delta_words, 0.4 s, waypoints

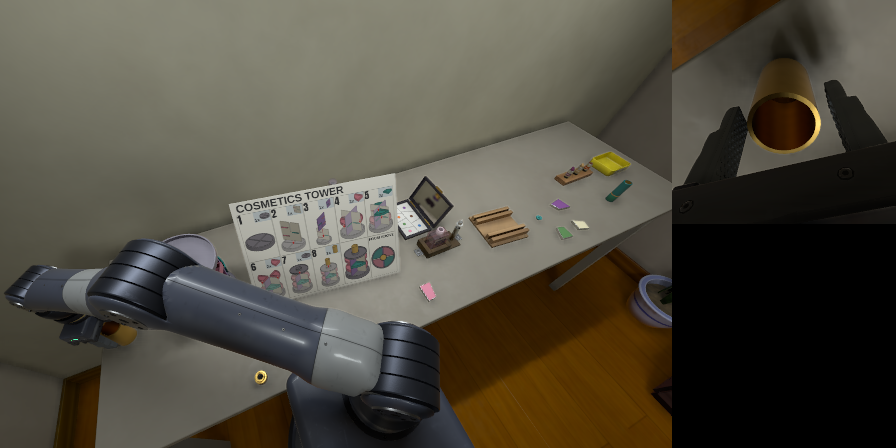R -538 703 230, 0 100 0, -18 0 98, 62. Base. Camera 760, 0 78 62, 100 0 0

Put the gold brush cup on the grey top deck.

R right 0 close 25 B500500500
